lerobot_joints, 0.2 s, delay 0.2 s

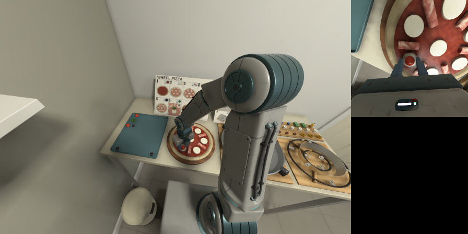R joints -10 19 21 135 -14 29 5, 360 166 44, -1 0 -100, 60 -80 0, 35. Torso joints 540. Base. Head 8 46. Camera 3 161 672, 68 9 -72, 13 -99 0
{"j1.pos": -9.5, "j2.pos": 18.8, "j3.pos": 21.4, "j4.pos": 135.0, "j5.pos": -13.8, "j6.pos": 28.9, "j7.pos": 5.1, "grip.pos": 31, "t1.pos": 540.4, "forward.pos": 0.0, "left.pos": 0.0, "turn_left.pos": 0.0, "pan.pos": 7.6, "tilt.pos": 46.4}

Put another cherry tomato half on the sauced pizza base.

{"j1.pos": -8.7, "j2.pos": 16.3, "j3.pos": 23.3, "j4.pos": 133.2, "j5.pos": -12.0, "j6.pos": 32.7, "j7.pos": 2.8, "grip.pos": 31, "t1.pos": 540.4, "forward.pos": 0.0, "left.pos": 0.0, "turn_left.pos": 0.0, "pan.pos": 7.7, "tilt.pos": 46.4}
